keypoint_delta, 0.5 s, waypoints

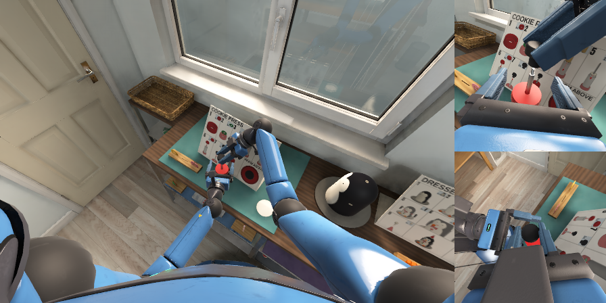R -25 673 452, -70 70 -12, -17 0 98, 34. L -26 736 452, 13 21 97, 99 0 -14, 89. Base. Camera 931, 0 81 58, 100 0 0

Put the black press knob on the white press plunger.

R500500500494500534506500467 L500500501439500508560499491 B500500500
